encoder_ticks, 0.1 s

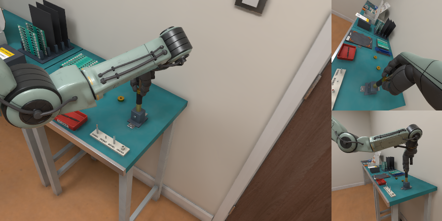R joints 41 36 67 37 -97 -78, 615 -300 149, 0 0 -100, 73 69 0, 9, tips 17 41 147, 31 70 149, 8 69 149, -13 49 74. Torso joints 717. Camera -31 -483 702, 72 10 -69, 25 -96 13
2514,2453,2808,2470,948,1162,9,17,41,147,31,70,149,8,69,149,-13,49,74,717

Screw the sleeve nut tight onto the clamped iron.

2507,2377,2941,2421,1024,1364,0,22,59,142,29,61,146,7,60,145,-13,50,71,717
